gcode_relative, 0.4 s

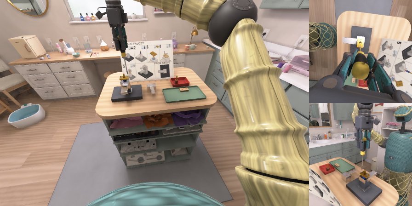R 775 115 318, 0 1 -100, 100 -9 0, 31. Base. Camera 132 -34 463, 76 -2 -65, -4 -100 -2

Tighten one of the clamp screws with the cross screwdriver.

G91 G1 X-0.7 Y0.3 Z0.6 A-0.3 B0.0 C45.5 S20.9
